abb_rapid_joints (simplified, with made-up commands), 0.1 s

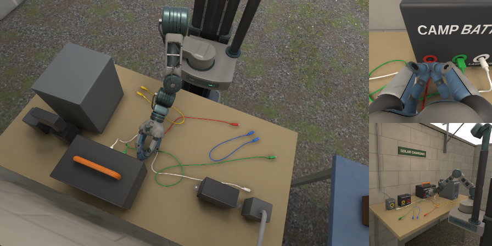R joints 96 -112 41 103 21 -20 155, 652 -111 65, 86 -11 -50, -44 -66 -61, 3, tips 0 -9 160, 9 0 160, 0 13 156, -14 0 156. Torso joints 538. Base. Camera 858 53 922, -43 -4 -90, -27 96 9
MoveAbsJ [96.1,-112.0,41.2,102.9,21.1,-20.3,154.6], v10, fine, tool0;
g_MoveTo 2.8;
Set_thumb [0.0,-8.6,159.6];
Set_index [9.5,0.0,160.2];
Set_middle [0.0,13.1,156.2];
Set_ring [-13.5,0.0,156.1];
Set_torso [538.3];
Set_base [0.0,0.0,0.0];

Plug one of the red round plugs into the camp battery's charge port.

MoveAbsJ [96.0,-111.8,41.3,102.7,21.0,-20.3,154.5], v20, fine, tool0;
g_MoveTo 0.0;
Set_thumb [0.0,1.4,154.6];
Set_index [-4.5,0.0,153.2];
Set_middle [0.0,8.1,154.2];
Set_ring [-8.5,0.0,154.1];
Set_base [0.2,0.0,0.0];
